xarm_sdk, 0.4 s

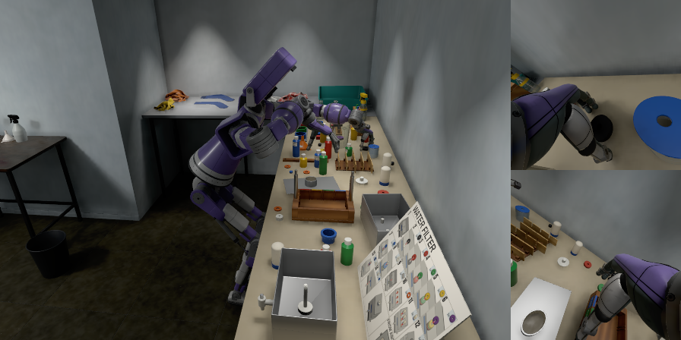R 431 -192 225, 0 0 -100, 100 0 0, 96, tips 15 -12 123, 21 106 124, 4 106 125, -13 107 122. L 692 360 19, 0 0 -100, -64 -77 0, 78, tips 15 -1 124, 24 -93 126, 6 -94 125, -10 -41 66. Base. Camera 404 -1654 818, -17 89 -43, 99 16 -4
right.set_servo_cartesian([431.1, -192.4, 224.9, 179.8, -0.1, 90.1])
right.set_gripper_position(850)
right.move_thumb(15.0, -12.1, 123.1)
right.move_index(21.1, 105.7, 124.2)
right.move_middle(4.0, 106.4, 125.3)
right.move_ring(-12.5, 106.8, 121.6)
left.set_servo_cartesian([692.4, 360.2, 19.0, 180.0, -0.3, -39.8])
left.set_gripper_position(691)
left.move_thumb(15.2, -0.6, 124.2)
left.move_index(23.7, -93.5, 125.6)
left.move_middle(5.8, -93.7, 125.3)
left.move_ring(-10.1, -40.5, 66.2)
base.move(0.0, 0.0, 0.0)

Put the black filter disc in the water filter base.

right.set_servo_cartesian([431.1, -192.5, 224.9, 179.8, -0.1, 90.1])
right.move_thumb(14.9, -12.0, 123.1)
right.move_index(21.1, 105.6, 124.3)
right.move_middle(3.9, 106.3, 125.3)
right.move_ring(-12.6, 106.7, 121.6)
left.set_servo_cartesian([692.9, 360.5, 16.1, 180.0, -0.4, -39.8])
left.set_gripper_position(694)
left.move_thumb(15.3, -0.4, 124.2)
left.move_index(23.7, -93.7, 125.5)
left.move_middle(5.9, -93.9, 125.3)
left.move_ring(-10.1, -40.6, 66.2)
